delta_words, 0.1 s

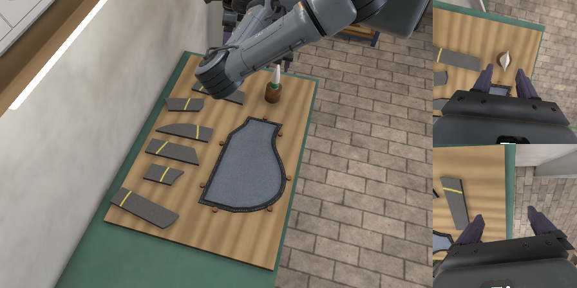R 70 975 1306, -5 100 -1, 13 2 99, 94. L 226 921 1085, 9 94 32, 96 0 -29, 50. Base. Camera 1111, 2 78 63, 100 -3 0

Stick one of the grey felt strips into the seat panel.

R right 0 L right 3 down 34 away 11 B500500500
